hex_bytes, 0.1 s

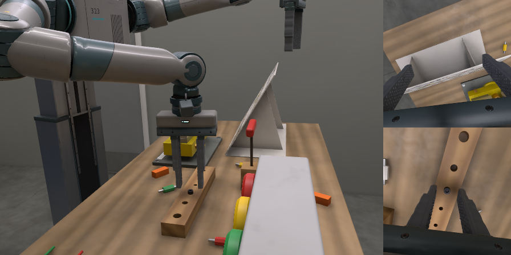R -17 326 688, 0 100 0, -99 0 13, 39. L 328 48 1087, 0 100 0, -46 0 -89, 128. Base. Camera 387, -1 27 96, 100 4 0

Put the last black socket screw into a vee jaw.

801801831800800800B2B800800800800800800000800800800
